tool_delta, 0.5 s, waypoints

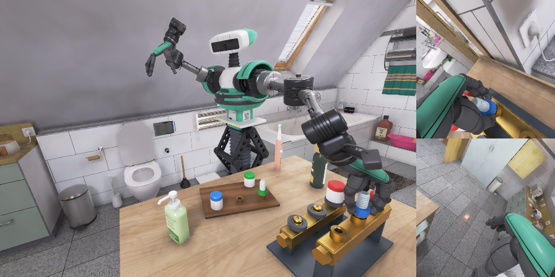R -213 -3 948, 0 100 0, -89 0 -46, 96, tips 15 -12 123, 21 106 124, 4 106 125, -13 107 122, -28 104 102. L 327 318 356, -1 100 0, -100 -1 -3, 26, tips 15 -26 124, 24 -66 125, 6 -68 125, -10 -40 64, -21 -40 57. Base. Camera 1393, -2 34 94, 100 7 0

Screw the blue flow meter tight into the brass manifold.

R500499500 L500500500500501597485t500491498i500503499m500504499r500500496l501499497 B500500500
